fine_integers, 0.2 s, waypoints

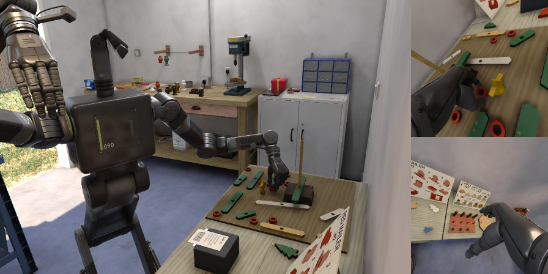R 438 -261 603, 0 0 -100, 100 0 0, 96, tips 15 -12 123, 21 106 124, 4 106 125, -13 107 122, -28 104 102. L 244 616 36, -4 -17 -98, -97 25 0, 14, tips 15 -25 124, 15 -65 125, 7 -44 69, -10 -40 62, -21 -40 56. Base. Camera 1117 -381 739, -77 55 -33, 60 80 -4
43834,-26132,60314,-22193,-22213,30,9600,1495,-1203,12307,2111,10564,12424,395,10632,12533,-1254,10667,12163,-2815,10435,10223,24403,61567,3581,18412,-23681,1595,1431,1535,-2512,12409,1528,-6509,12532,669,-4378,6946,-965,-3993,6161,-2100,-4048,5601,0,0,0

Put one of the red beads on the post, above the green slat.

43838,-26126,60317,-22185,-22208,35,9600,1492,-1200,12307,2112,10562,12425,393,10631,12533,-1256,10666,12164,-2816,10434,10224,25256,61620,5393,18680,-23708,1443,46,1637,-3822,12098,1677,-5265,12127,667,-4375,6702,-966,-3991,5908,-2102,-4012,5467,2,-2,0
